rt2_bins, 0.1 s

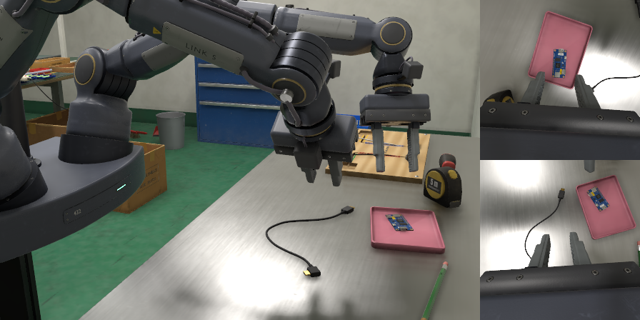R 620 -36 916, 3 60 -80, 100 -5 0, 30. L 716 111 898, 15 -39 -91, -93 -37 0, 46. Camera 782 -786 1179, -35 89 -30, 93 37 -1

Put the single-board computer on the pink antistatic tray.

0 128 128 128 128 128 128 186 128 129 131 128 128 128 149
